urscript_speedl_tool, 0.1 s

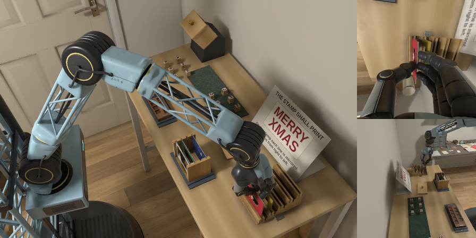R 164 1039 608, 16 98 7, 90 -17 41, 0, tips 0 -12 175, 30 10 178, 0 10 177, -30 9 178. Base. Camera 1163, -6 75 66, 100 7 0

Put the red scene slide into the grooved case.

speedl(in_tool([0.114, 0.016, -0.107, 0.00, 0.00, 0.00]), a=5)
rq_move(255)
set_thumb([0.000, 0.000, 0.000])
set_index([0.000, 0.000, 0.000])
set_middle([0.000, 0.000, 0.000])
set_ring([0.000, 0.000, 0.000])
set_base([0.000, 0.000, 0.00])
